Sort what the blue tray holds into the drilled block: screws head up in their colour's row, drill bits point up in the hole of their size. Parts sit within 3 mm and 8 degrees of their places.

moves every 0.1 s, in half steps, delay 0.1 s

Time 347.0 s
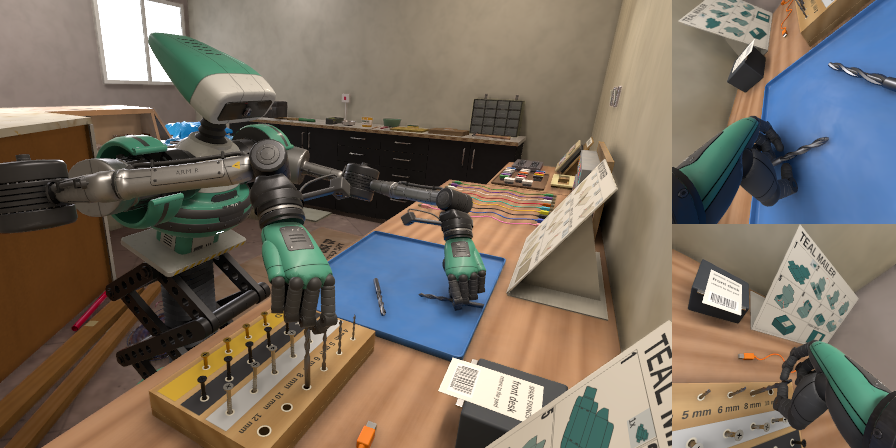C519 R493574362495599490550494414000t518535606i521553607m507545563r490543556l478542551e398540385 L565605438514599497512502599010t518471606i518436608m507456574r490460566l479461559e518564532

R502472499
R500474500
R500484496502500499500 Li499495503
R499496489508500498500t502507497
R496502479518498496500
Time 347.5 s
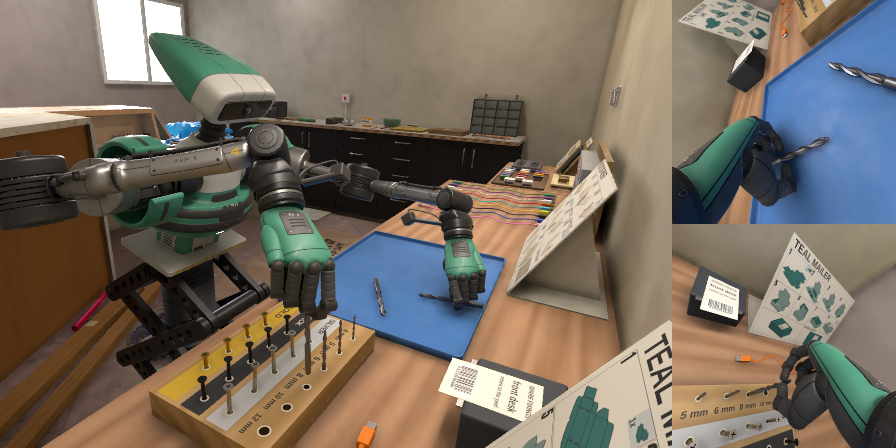C519 R493569362496600491550494414000t519535607i521553608m507545563r490543556l478542551e398538385 L565605438514599497512502599010t517471606i518436607m507456574r490460566l479461559e518564532

R493508468527498491500
R488510459535500489500
R488514454539500489500
R488514454539500489500
R489514456537498488500
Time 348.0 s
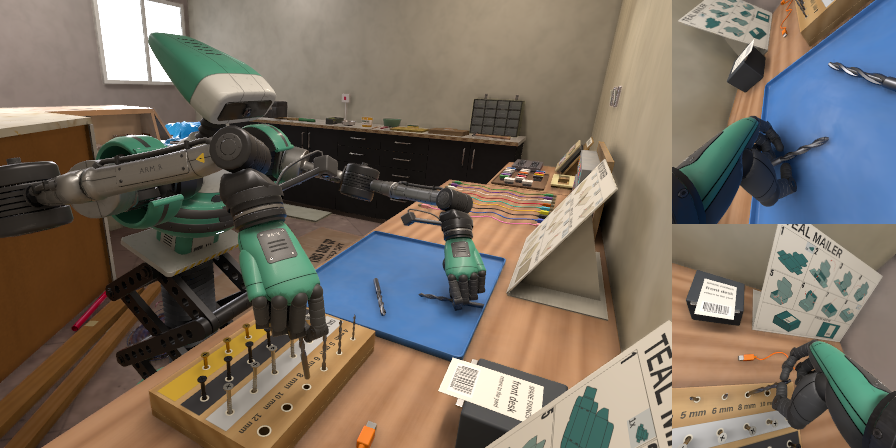C519 R491571354503598518551514415000t519535607i521553608m507545563r490543556l478542551e395541384 L565605438514599497512501599010t517471606i518435607m507456574r490460566l479461559e518564532

R491510464530498489500
R494508474523500493500 Li499495504
R497504486513500496500
hold
R501500497 Li499494504
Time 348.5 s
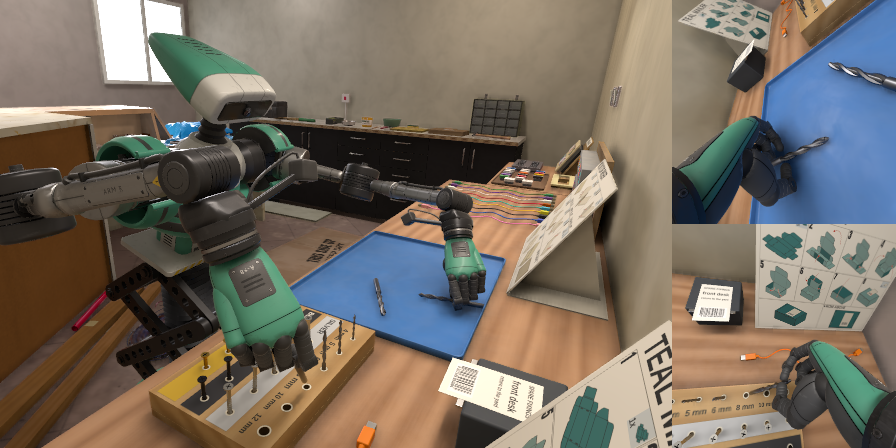C519 R489573349509592538553528420000t519535607i521553608m507545563r490543556l478542551e396543384 L565605438514599497512502599010t517471606i518435607m507456574r490460566l479461559e518564532

hold
R502502499
hold
hold
Li498494504
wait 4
R504502498
hold
hold
